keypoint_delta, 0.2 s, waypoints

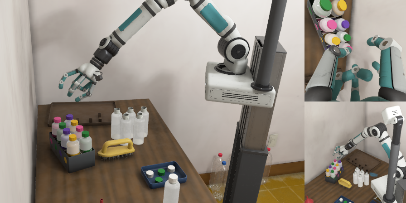R -296 591 1333, -55 74 -39, -80 -33 50, 60, tips 0 -29 149, 55 -17 147, 34 46 146, -17 22 147, 20 6 93. Base. Camera 854, 3 41 91, 100 -6 0

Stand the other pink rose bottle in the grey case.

done
